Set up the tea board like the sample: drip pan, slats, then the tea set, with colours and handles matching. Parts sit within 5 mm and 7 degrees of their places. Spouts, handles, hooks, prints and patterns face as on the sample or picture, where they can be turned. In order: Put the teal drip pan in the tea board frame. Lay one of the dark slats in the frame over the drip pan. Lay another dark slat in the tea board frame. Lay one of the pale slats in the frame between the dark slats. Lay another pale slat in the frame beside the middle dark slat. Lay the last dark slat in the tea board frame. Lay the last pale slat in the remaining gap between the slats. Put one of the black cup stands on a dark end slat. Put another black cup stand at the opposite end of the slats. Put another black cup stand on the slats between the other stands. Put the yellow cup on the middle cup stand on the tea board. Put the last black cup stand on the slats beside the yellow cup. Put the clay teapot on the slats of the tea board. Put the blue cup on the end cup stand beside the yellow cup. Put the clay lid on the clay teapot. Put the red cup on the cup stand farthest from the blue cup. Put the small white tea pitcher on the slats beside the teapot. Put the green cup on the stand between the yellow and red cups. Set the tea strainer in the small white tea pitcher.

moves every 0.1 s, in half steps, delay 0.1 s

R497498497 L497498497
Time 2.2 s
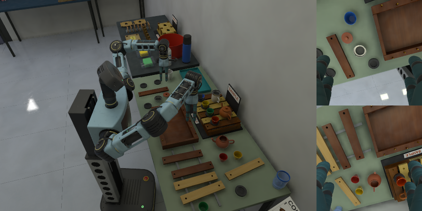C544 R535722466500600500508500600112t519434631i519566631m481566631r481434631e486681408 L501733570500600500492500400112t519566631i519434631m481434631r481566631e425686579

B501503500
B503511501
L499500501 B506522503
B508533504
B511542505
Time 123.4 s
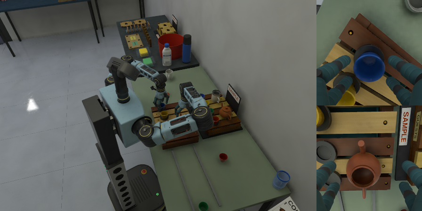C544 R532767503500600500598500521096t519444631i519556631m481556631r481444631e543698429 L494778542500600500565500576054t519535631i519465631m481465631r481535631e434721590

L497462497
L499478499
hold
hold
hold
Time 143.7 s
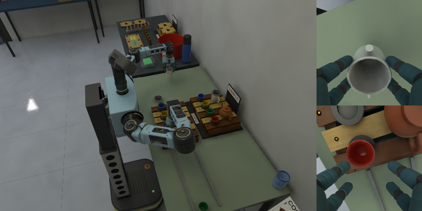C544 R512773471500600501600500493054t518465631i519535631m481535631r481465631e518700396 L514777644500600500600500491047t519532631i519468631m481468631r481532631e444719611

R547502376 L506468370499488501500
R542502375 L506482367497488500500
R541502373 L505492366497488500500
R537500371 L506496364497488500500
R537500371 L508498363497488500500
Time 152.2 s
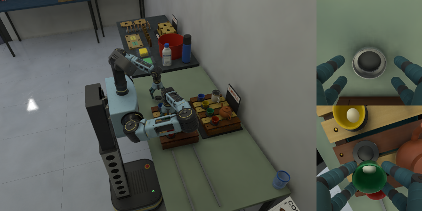C544 R504773498500600499600500493034t518475631i519526631m481526631r481474631e526698426 L487794584500600500598500521072t519544631i519456631m481456631r481544631e418719611

R491532514
hold
hold
hold
hold
hold
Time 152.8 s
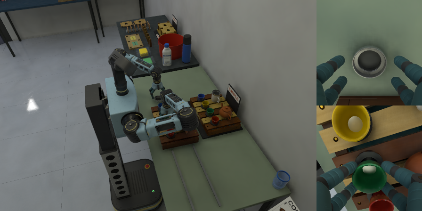C544 R503778501500600500600500493034t518475631i519526631m481526631r481474631e527701432 L487794583500600500598500521072t519544631i519456631m481456631r481544631e418719611

R500500497
R500500494 L499498496
L500498494
hold
R499500496
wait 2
R497510497 L499508499t500499500i500501500r500499500
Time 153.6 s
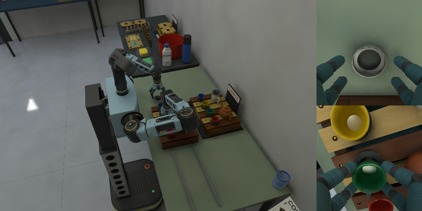C544 R503778501500600500600500493034t518475631i519526631m481526631r481474631e527701431 L487794583500600500598500521072t519544631i519456631m481456631r481544631e419719611

R496518498 L499518499t500496500i500507500m500506500r500493500
R496522498e499502511 L499532499t500499500i500501500m500501500r500499500
R499520499e500500508 L499540499t500496500i500507500m500506500r500494500
Re500502506 L499536499t500501500i500499500m500499500r500501500
L497526497
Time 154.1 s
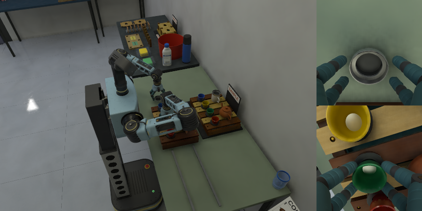C544 R503782501500600500600500493034t518475631i519526631m481526631r481474631e527702432 L487800583500600499598500521064t519541631i519460631m481460631r481540631e420720611

R497500497 L497514497t500501500
Lr500502500
hold
hold
R499500499t500502500i500496499m500496499r500504499 L499500499t500494500i500506500m500506500r500494500
R499502499t500501500i500499500m500499500r500501500 Lt500488500i500512500m500512500r500488500
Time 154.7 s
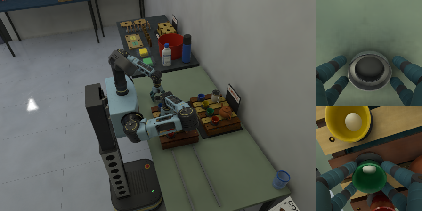C544 R503783501500600500600500493034t518475631i519526631m481526631r481474631e527702432 L487802583500600500598500521067t519542631i519459631m481458631r481542631e421720611

Rt500499500i500501500m500501500r500499500 L499500499t500488500i500512500r500488500
Rt500497500i500503500m500503500r500497500 Lt500499500i500502500m500502500r500498500
Rt500495500i500505500m500505500r500495500 Lt500498499i500505499m500505499r500495499
Rt500490500i500510500m500510500r500491500 L500498497
R499488499t500492500i500508500m500507500 L502486496t500495499i500507499m500506499r500494499
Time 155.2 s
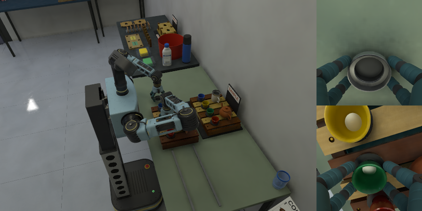C544 R503783501500600500600500493041t518471631i519529631m481529631r481471631e527702433 L487803583500600500598500521052t519534631i519466631m481466631r481534631e421720611

R499474496t500495500i500505500r500495500 L505470490t500496500
R502452493 L509444483
R508436488 L515420475
R522428474 L520398468
R537430458 L524386464
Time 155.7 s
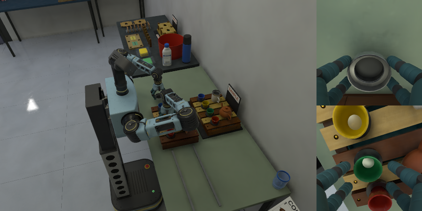C544 R504775500500600500600500493054t518465631i519535631m481535631r481465631e526700430 L489793580500600500598500521051t519533631i519466631m481466631r481534631e421720611

R548450446 L527382456
R551474443 L535386449
R543492452e493504457 L544398435e586486502
R533498465e493502466 L554414423e609482495
R516500480e494498481 L562438411e628480486
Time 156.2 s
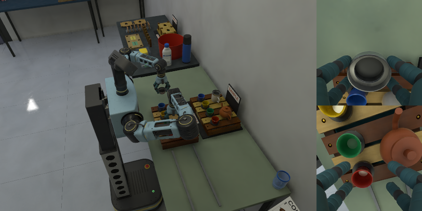C544 R514767490500600500600500493054t518465631i519535631m481535631r481465631e524697416 L497769570500600500598500521051t519533631i519467631m481466631r481534631e430718612

R506500489 L568460403
L573478396
L573492396
L568504400
L561512409
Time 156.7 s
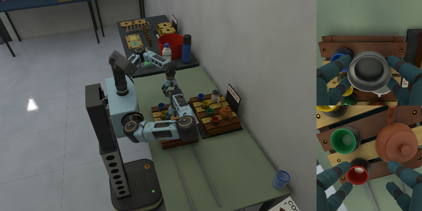C544 R515767488500600500600500493054t518465631i519535631m481535631r481465631e524697414 L512762550499600500598501521051t519533631i519467631m481466631r481534631e458715607

L547516430
L530518453
L515514475
hold
hold
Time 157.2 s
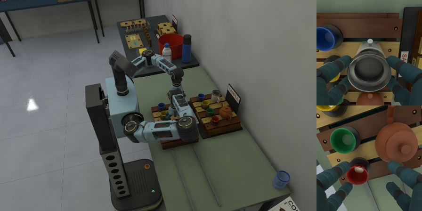C544 R515767488500600500600500493054t518465631i519535631m481535631r481465631e524697414 L521766538500600500598500521051t519533631i519467631m481466631r481534631e473716598

hold
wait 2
L500508500
L501516501
L501526501
L499530501
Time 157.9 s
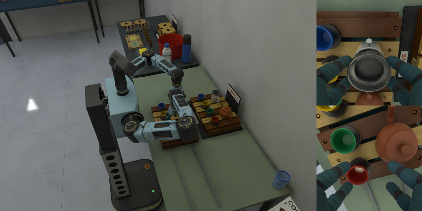C544 R515767488500600500600500493054t518465631i519535631m481535631r481465631e524697414 L521767538500600500598500521051t519533631i519467631m481466631r481534631e473717598

L497526500
L499520499
L499512499
Lm500505500r500494500
Lr500495500
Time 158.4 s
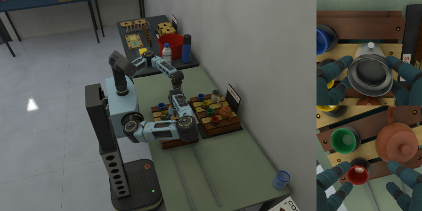C544 R515767488500600500600500493054t518465631i519535631m481535631r481465631e524697414 L521772538500600500598500521046t519531631i519469631m481467631r481532631e473719598

hold
hold
R499488493t500488500i500512500m500512500r500488500 L499502499501500501500i500502500m500503500r500498500
R498472483t500476500i500524500m500524500r500476500 L499504499t500501500i500501500m500500499r500500499
R497450464t500472500i500530500m500529500r500471500 Lt500502500i500498500m500498500r500502500
R498432445t500480500 L499504499t500505500i500496500m500496500r500505500
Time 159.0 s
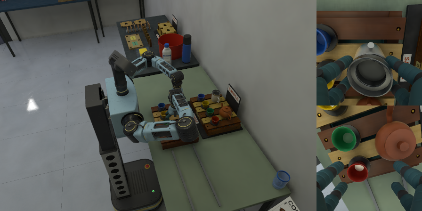C544 R515764487500600500600500493082t518450632i519548632m481548631r481452632e523696412 L521772538500600500598500521047t519531631i519468631m481467631r481532631e474719598

R498430418t500489499r500487499 Lt500512500i500489500m500489500r500511500
R498440397t500496500m500505500 L499498499t500520500i500479500m500480500r500520500
R498462385 L499482499t500515500i500481499m500483499r500515500
R497480387e437524398 L497462500i500489500m500491500r500509500
R497492408 L490434504i500498500m500499500
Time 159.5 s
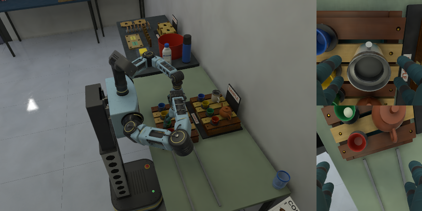C544 R516752468500600501600500493112t518434631i519566631m481566631r481434631e514696393 L521771538499600500598501521085t519550631i519449631m481449631r481549631e474719598

R497498435 L478412512
R497500464 L455406531e462456524
L430416548e436462540
R497498497497500500500 L407442564500500500500e410480550
L393466573
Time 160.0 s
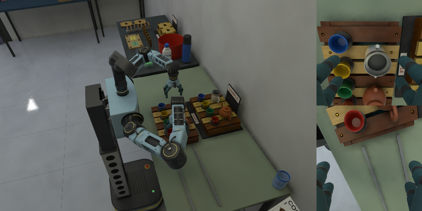C544 R516752457500600501600500493112t518434631i519566631m481566631r481434631e506700381 L513754543500600500598500521085t519551631i519449631m481449631r481550631e468712602

L390486576
L396496570
L418500553
L440500536
R499500499 L467500520
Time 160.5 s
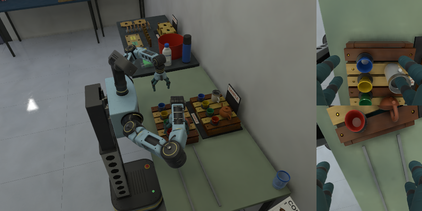C544 R515752457500600500600500493112t518434631i519566631m481566631r481434631e506700381 L493751557501600500598499521085t519551631i519449631m481449631r481550631e443713611

hold
hold
hold
hold
hold
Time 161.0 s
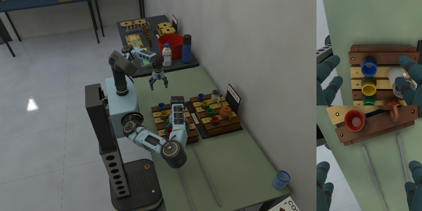C544 R515752457500600500600500493112t518434631i519566631m481566631r481434631e506700381 L490752559500600500598500521085t519551631i519449631m481449631r481550631e437713612

hold
L497500500
hold
hold
hold
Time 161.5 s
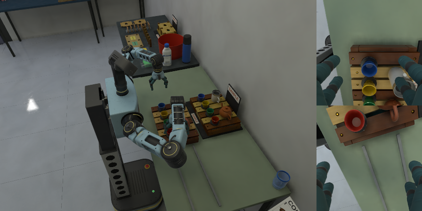C544 R515752457500600500600500493112t518434631i519566631m481566631r481434631e506700381 L490752559500600500598500521085t519551631i519449631m481449631r481550631e437713612

done
